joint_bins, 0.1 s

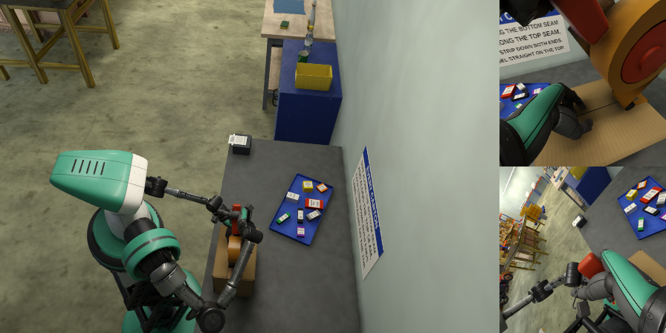R joints 17 50 -8 120 105 -74 56, 359 -106 1201, -48 83 -26, 83 34 -45, 0, tips 18 23 128, 19 35 75, 5 33 74, -8 28 72, -24 26 70. L joints 34 10 -58 97 43 -59 31, 369 -180 996, -30 -40 -87, -78 63 -2, 12, tips 18 -28 123, 16 -67 125, 6 -43 73, -10 -41 65, -22 -39 58. Torso joints 401. Base. Camera -45 -830 2457, 38 53 -76, 83 -56 3

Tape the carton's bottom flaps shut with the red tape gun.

128 128 128 129 128 128 128 0 128 128 128 128 128 128 128 128 128 128 128 128 128 128 128 128 129 128 130 128 127 129 65 128 130 128 128 127 128 128 128 129 128 128 129 128 128 128 128 128 128 128
